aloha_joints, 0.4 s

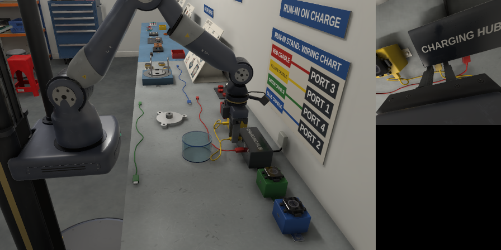R joints 6 47 79 0 55 -6, 558 -50 893, -1 0 -100, -1 -100 0, 27. Torso joints 508. Base. Camera 306 -850 1379, 11 87 -47, 99 -13 0
[0.102, 0.813, 1.373, 0.003, 0.961, -0.098, 0.24, 0.508, 0.000, 0.000, 0.000]

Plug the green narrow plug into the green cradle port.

[0.054, 0.673, 1.419, 0.002, 1.055, -0.174, 0.24, 0.508, 0.000, 0.000, 0.000]
